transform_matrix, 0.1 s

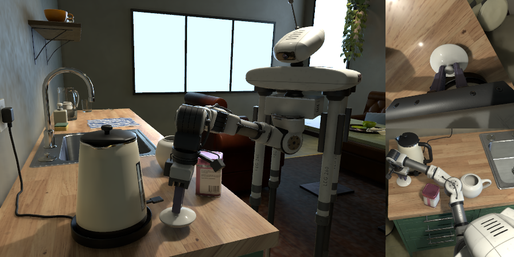R 880 -80 60, 6 -12 -99, 89 45 0, 20. Camera 1408 317 400, -81 -55 -21, -56 83 2
matrix: -0.447 0.892 0.062 0.880 0.884 0.451 -0.124 -0.080 -0.139 0.000 -0.990 0.060; gripper: 0.020

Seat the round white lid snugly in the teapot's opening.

matrix: -0.447 0.892 0.063 0.873 0.884 0.452 -0.124 -0.085 -0.139 0.001 -0.990 0.111; gripper: 0.000
